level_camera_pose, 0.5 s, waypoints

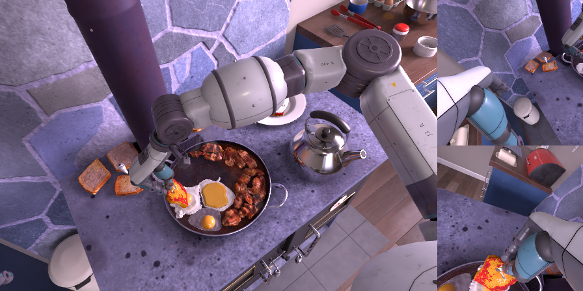R -209 685 364, 14 99 2, -96 14 -25, 0, tips 20 41 153, 33 57 153, 8 59 153. L -384 505 38, 0 100 0, 56 0 -83, 119, tips 21 14 152, 30 -130 154, 6 -130 154. Base. Camera 839, -6 80 59, 100 7 0
R448671341514599502404514475000t500500500i500500500m500500500 L404626259500600500556500417119t500500500i500500500m500500500 B500500500

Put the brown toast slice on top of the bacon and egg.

R477670375523597491407524528000t503523492i498494497m500493496
